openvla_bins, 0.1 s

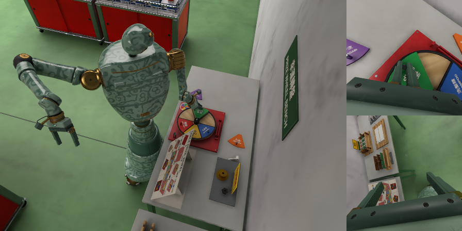R -498 129 1125, 19 90 40, -90 0 44, 110. L 209 -63 1798, 63 34 70, 21 79 -57, 11. Base. Camera 1501, 2 -59 -81

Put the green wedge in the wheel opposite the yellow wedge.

128 128 128 128 128 128 255 128 129 130 128 129 129 0 128 128 128
